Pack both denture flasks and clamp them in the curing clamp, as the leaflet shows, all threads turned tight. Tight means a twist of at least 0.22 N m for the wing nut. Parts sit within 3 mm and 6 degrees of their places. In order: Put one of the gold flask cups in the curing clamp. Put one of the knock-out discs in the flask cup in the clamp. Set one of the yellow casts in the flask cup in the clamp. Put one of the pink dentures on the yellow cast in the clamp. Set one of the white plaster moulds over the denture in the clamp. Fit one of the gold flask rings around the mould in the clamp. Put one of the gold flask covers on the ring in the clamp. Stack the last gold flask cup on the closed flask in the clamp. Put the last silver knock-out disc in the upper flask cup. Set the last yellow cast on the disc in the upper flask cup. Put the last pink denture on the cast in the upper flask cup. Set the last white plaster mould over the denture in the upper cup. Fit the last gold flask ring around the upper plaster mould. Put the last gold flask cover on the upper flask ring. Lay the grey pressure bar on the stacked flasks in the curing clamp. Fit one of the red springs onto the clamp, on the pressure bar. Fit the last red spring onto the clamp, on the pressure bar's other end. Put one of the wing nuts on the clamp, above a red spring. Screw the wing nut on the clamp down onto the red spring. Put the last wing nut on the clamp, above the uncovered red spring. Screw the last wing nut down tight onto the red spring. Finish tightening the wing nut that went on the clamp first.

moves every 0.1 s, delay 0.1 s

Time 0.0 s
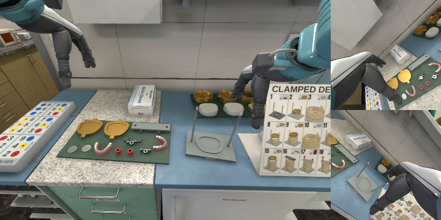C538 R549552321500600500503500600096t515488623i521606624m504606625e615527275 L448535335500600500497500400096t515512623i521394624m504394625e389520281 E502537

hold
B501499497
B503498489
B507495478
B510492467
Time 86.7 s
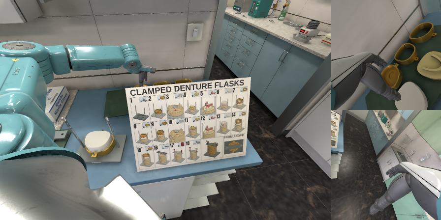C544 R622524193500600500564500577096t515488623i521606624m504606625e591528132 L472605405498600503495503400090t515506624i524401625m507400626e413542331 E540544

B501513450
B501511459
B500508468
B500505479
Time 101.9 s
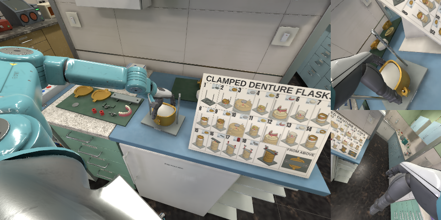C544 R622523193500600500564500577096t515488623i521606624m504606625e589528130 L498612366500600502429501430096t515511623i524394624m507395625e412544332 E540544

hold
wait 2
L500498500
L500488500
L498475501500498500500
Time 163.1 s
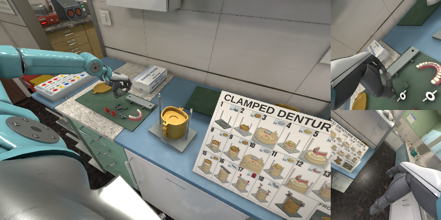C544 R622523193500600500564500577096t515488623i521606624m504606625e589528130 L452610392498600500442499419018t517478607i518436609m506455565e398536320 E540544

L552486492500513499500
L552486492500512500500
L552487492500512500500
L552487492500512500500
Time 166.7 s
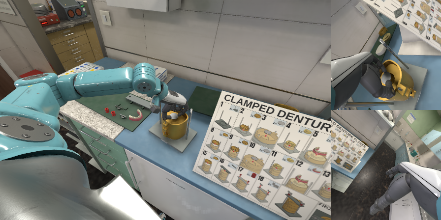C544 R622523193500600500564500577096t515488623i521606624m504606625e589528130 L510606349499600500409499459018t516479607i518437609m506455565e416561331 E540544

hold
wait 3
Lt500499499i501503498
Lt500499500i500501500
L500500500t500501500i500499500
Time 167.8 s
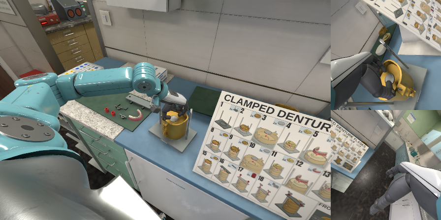C544 R622523193500600500564500577096t515488623i521606624m504606625e589528130 L510606349499600500409499459020t516481607i518435608m506455565e416561331 E540544

Lt500506503i498486499m500500506
Li498486499m500501507
Li499495499m500500505
L500496500t502496497i500500501m500500504
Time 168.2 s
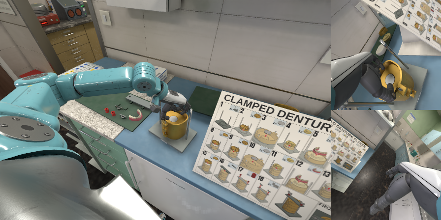C544 R622523193500600500564500577096t515488623i521606624m504606625e589528130 L510605349499600500409499459032t515486610i516423607m506456570e416561331 E540544

L500486500t500498500i500502501m500500502
L500479500t500496500i501505499m500500498
L500480500t500497500m500500497
L500486500t501498497i500501500m500500501
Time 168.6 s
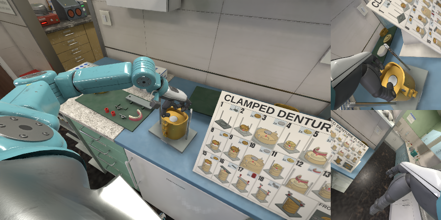C544 R622523193500600500564500577096t515488623i521606624m504606625e589528130 L510600349499600500409499459029t515484609i516424607m506456573e416560332 E540544

Lt500500499i500501501m500500502
Lt500502499i500499501m500500503
Lt500500499m500500501
hold
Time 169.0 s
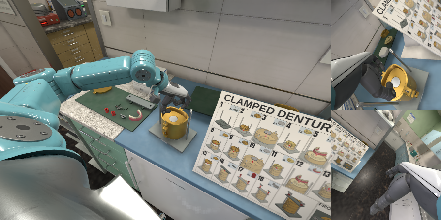C544 R622523193500600500564500577096t515488623i521606624m504606625e589528130 L510597349499600500409499459027t516482607i517425607m506456574e417559332 E540544

hold
L504489502500501500500
L510479506
L522479513500502500500
L534486520500502500500
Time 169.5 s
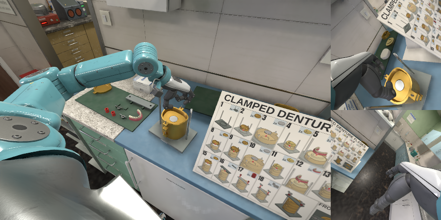C544 R622523193500600500564500577096t515488623i521606624m504606625e589528130 L513591350499600500408499460026t516482606i517425607m506456574e419559334 E540544

L540492524500503500500
L541495526500503500500
L540496526
L539498526501502500500
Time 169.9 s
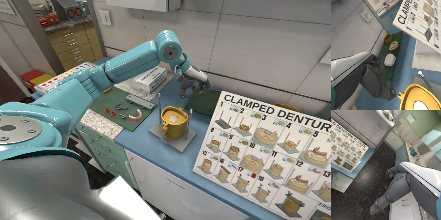C544 R622523193500600500564500577096t515488623i521606624m504606625e589528130 L529588361499600499407498464026t516482606i517425607m506456574e438564339 E540544

L535502523501502499500
L529506520501502499500
L519509514
L510510507
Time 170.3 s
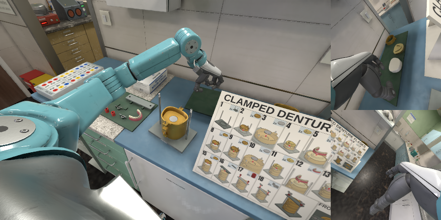C544 R622523193500600500564500577096t515488623i521606624m504606625e589528130 L543589370499600499406499467026t516482606i517425608m506456574e455564341 E540544

hold
L500502501
hold
hold
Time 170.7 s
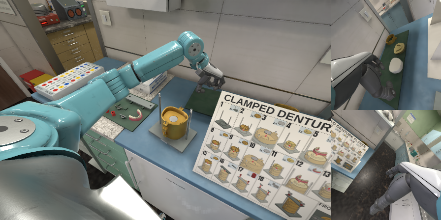C544 R622523193500600500564500577096t515488623i521606624m504606625e589528130 L545591371499600500406499467026t516482606i517425608m506456574e458565341 E540544

L500500500 B501500499
B504497489
B511492472
B517488455
L504501499500501501500 B521485446
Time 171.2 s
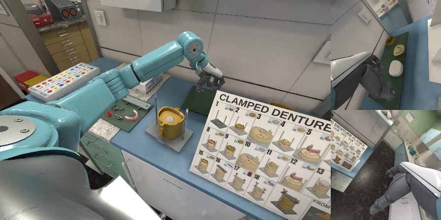C544 R622523193500600500564500577096t515488623i521606624m504606625e590528130 L545591371500600500406500467026t516482606i517425607m506456574e459565341 E540544

B522484445
B519486452
B513491467
L498499500 B505497486
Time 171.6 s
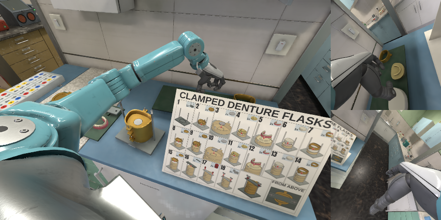C544 R622523193500600500564500577096t515488623i521606624m504606625e588528130 L545591371499600500405499468026t516482606i517425608m506456574e458564341 E540544

hold
hold
hold
hold
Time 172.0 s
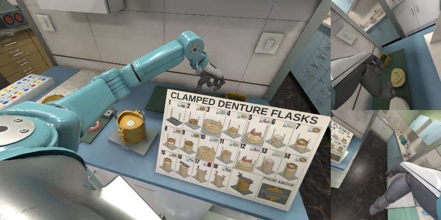C544 R622523193500600500564500577096t515488623i521606624m504606625e589528130 L545591371499600500405499468026t516482606i517425608m506456574e459564341 E540544

hold
hold
hold
Lt501502504i500496506m500500504
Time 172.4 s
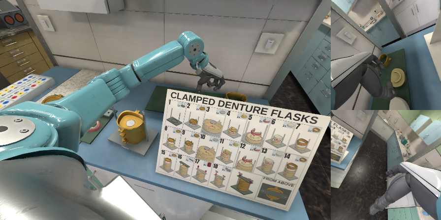C544 R622523193500600500564500577096t515488623i521606624m504606625e589528130 L545591371499600500405499468026t516482606i517425608m506456574e458564341 E540544

Lt502508512i501487514m499496521
Lt498518517i503474515m498474543
Lt498525512i506472508m500449544
Lt498520505i506483502m501449527
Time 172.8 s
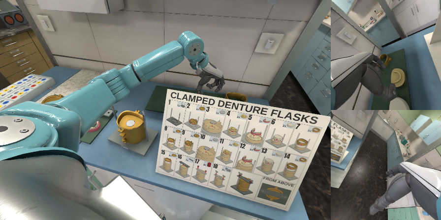C544 R622523193500600500564500577096t515488623i521606624m504606625e589528130 L545591371499600500405499468045t517490619i517409622m505452599e458564341 E540544

Lt501512500i504497501m502467508
Lt500505499i502502501m501484500
Lm501490499
hold
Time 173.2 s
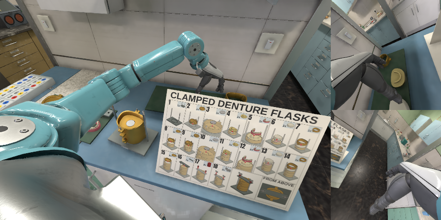C544 R622523193500600500564500577096t515488623i521606624m504606625e589528130 L545591371499600500405499468096t516511623i523394624m506400626e458564341 E540544

Lm500497500
hold
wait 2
Le495489504
Le491478507
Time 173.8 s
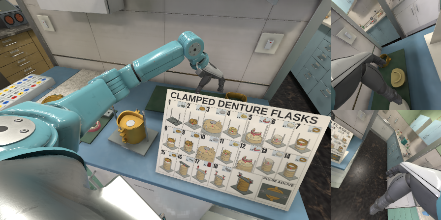C544 R622523193500600500564500577096t515488623i521606624m504606625e589528130 L545591371499600500405499468096t515512623i524394624m506394625e458564341 E540544

Le490473507
Le493473506
Le495474505
L500500500e494475503
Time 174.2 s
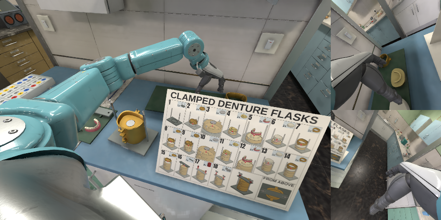C544 R622523193500600500564500577096t515488623i521606624m504606625e589528130 L545591371499600500405499468096t515512623i524394624m506394625e454554344 E540544

Le498474503
Le499473502
Le500474501
Le502473500
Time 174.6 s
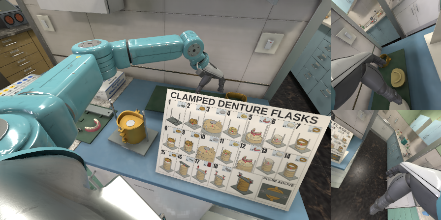C544 R622523193500600500564500577096t515488623i521606624m504606625e589528130 L545591371499600500405499468096t515512623i524394624m506394625e453543345 E540544

Le503474499
Le503475498
Le505475498
Le506474495
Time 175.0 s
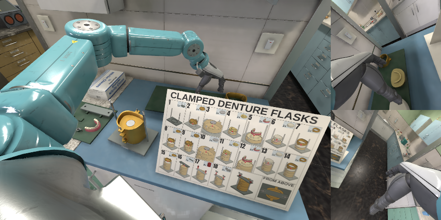C544 R622523193500600500564500577096t515488623i521606624m504606625e589528130 L545591371499600500405499468096t515512623i524394624m506394625e454532344 E540544

Le508475495
Le510475494
Le512475493
Le511479493
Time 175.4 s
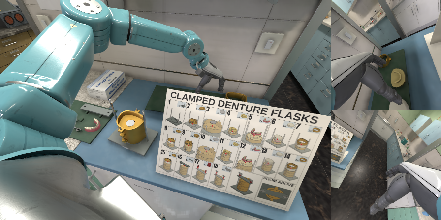C544 R622523193500600500564500577096t515488623i521606624m504606625e589528130 L545591371499600500405499468096t515512623i524394624m506394625e457522342 E540544

Le511480492
hold
Le505493497
hold
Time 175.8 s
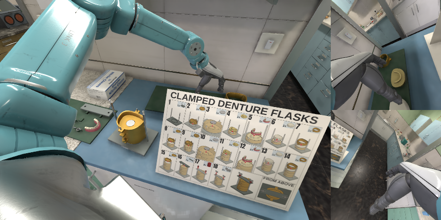C544 R622523193500600500564500577096t515488623i521606624m504606625e589528130 L545591371499600500405499468096t515512623i524394624m506394625e461514339 E540544

hold
hold
L506511504e504513504
L513523508500501500500e510528508
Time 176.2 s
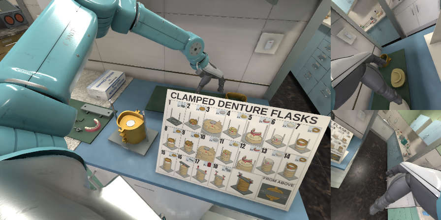C544 R622523193500600500564500577096t515488623i521606624m504606625e589528130 L545591371499600500405499468096t515512623i524394624m506394625e462513339 E540544

L518534511e515541510
L521538513501502499500e517549508
L519539512e518547504
L515534510
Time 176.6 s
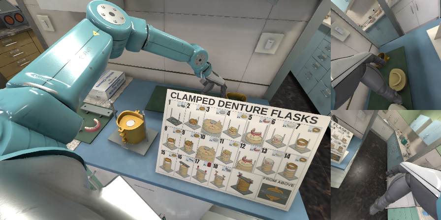C544 R622523193500600500564500577096t515488623i521606624m504606625e589528130 L552604375499600500405499469096t515512623i524394624m506394625e468529343 E540544

L510525506
L505517503
L502509501
hold
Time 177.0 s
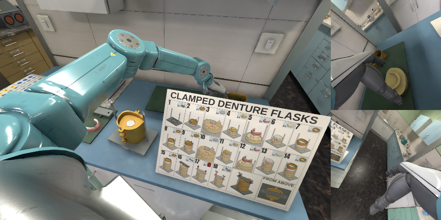C544 R622523193500600500564500577096t515488623i521606624m504606625e589529130 L556615378499600500405499470096t515512623i524394624m506394625e474541342 E540544

hold
hold
hold
L500509501499501499500
L500518501
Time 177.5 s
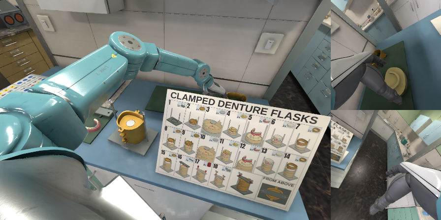C544 R622523193500600500564500577096t515488623i521606624m504606625e589529130 L557616378500600500405500470096t515512623i524394624m506394625e474541342 E540544

L500520501
L501515501
L501509500
hold
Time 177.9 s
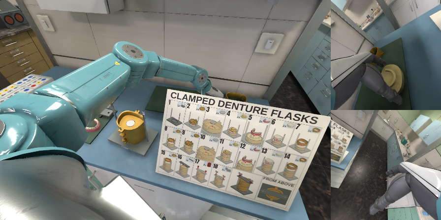C544 R622523193500600500564500577096t515488623i521606624m504606625e589529130 L557623378500600499404500471096t515512623i524394624m506394625e475547341 E540544

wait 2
Lt500490501i500505501m500505500
hold
Li500505501m500505500
Lt499500500i500505500m500505500
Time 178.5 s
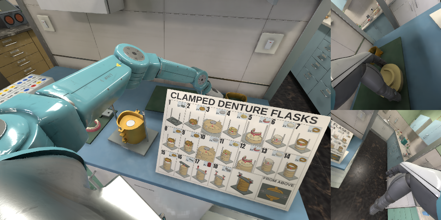C544 R622523193500600500564500577096t515488623i521606624m504606625e589529130 L557624378500600499404500471095t516507624i524398625m506396625e475548341 E540544

Li500501500m500505500
Lm500505500
Lt500494501i500502500m500501500
Lt501485502i500507501m500504500
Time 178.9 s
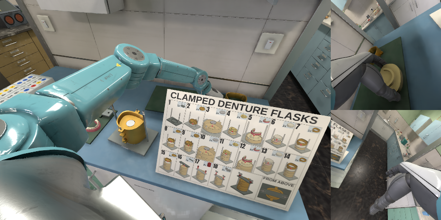C544 R622523193500600500564500577096t515488623i521606624m504606625e589529130 L557624378500600499404500471088t515504624i524402625m506402625e475548341 E540544

Lt501478502i500510502m500508501
Lt501476501i499511502m500510500
Lm500511500
hold
Lt500479501
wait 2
L499492500
L496483499
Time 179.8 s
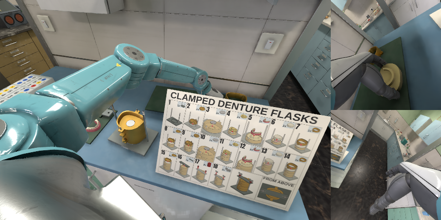C544 R622523193500600500564500577096t515488623i521606624m504606625e589529130 L557624378500600499404500471086t515502624i524402626m506402625e475548341 E540544

L484475497500501500500e479475506
L470472495500502500500e465469507
L459472494500503500500
L454474492500504500500
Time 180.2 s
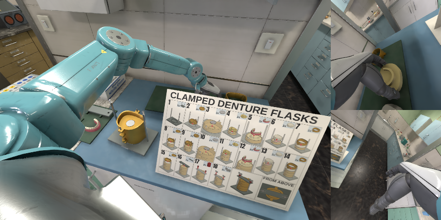C544 R622523193500600500564500577096t515488623i521606624m504606625e589529130 L550615377501600500404501472086t515502624i524402626m506402625e467539344 E540544

L452476492499504501500
L452476492499504501500
L452477492500504500500
L452476492500504500500
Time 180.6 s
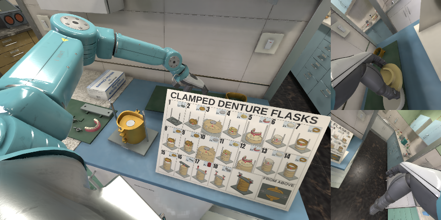C544 R622523193500600500564500577096t515488623i521606624m504606625e589529130 L528603373500600500402500478086t515502624i524402626m506402625e445532344 E540544

L451476492499504501500
L452477491499504501500
L452478490500504500500
L451479488500504500500
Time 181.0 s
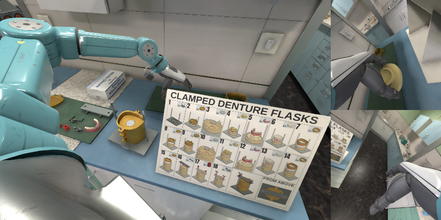C544 R622523193500600500564500577096t515488623i521606624m504606625e589529130 L508594370501600500401500483086t515502624i524402626m506402625e424532338 E540544

L452482484500504501500
L453485479499504501500
L455489474
L456492469500502501500
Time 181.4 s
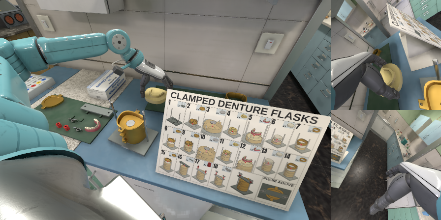C544 R622523193500600500564500577096t515488623i521606624m504606625e589529130 L488587362501600500401501488086t515502624i524402626m506402625e405538327 E540544

L458498466500501501500
L461503465e472529458
L467512468e479529460
L474519475e484521465
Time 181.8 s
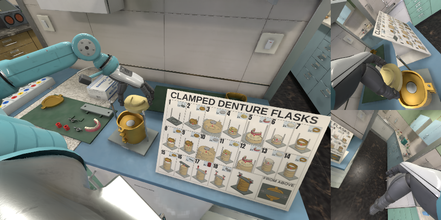C544 R622523193500600500564500577096t515488623i521606624m504606625e589529131 L472587348501600500401501489086t515502624i524402626m506402625e391550310 E540544

Re498498499 L485521485e490511477
L493518494e496506489
L499509499e499500498
Le500500500
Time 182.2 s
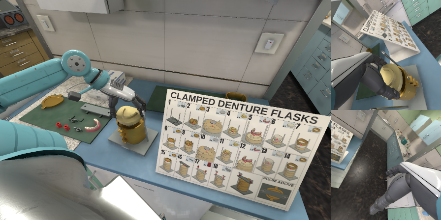C544 R622523193500600500564500577096t515488623i521606624m504606625e589528130 L466595343500600500401500489086t515502624i524402626m506402625e386556299 E540544

L500500500
hold
hold
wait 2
L500500500500501500500
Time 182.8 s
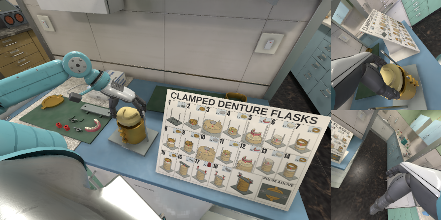C544 R622523193500600500564500577096t515488623i521606624m504606625e589528130 L466596343500600500401500489086t515502624i524402626m506402625e387556299 E540544

L500501500500502499500t502479501i498512501m501511500
L500503500500502499500
L500505500
L500506499500501500500
